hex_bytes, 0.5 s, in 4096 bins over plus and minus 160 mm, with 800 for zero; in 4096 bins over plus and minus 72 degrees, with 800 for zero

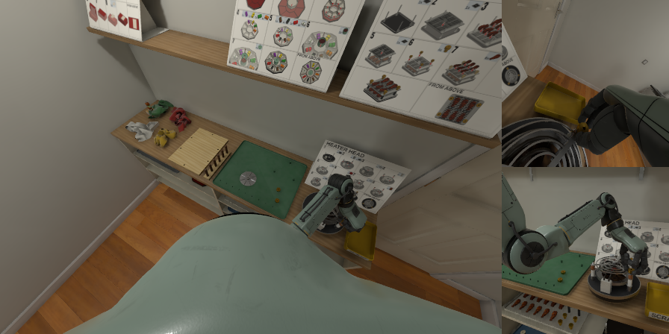R 442 796 229, 0 100 -1, 70 0 -71, 17, tips 20 38 149, 31 74 150, 8 74 150, -13 48 77. Base. Camera 1807, 0 83 56, 100 0 0

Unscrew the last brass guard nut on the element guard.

8027FC80080A80737FFE08008008008037EF7FD80080080080080E7C9800800800
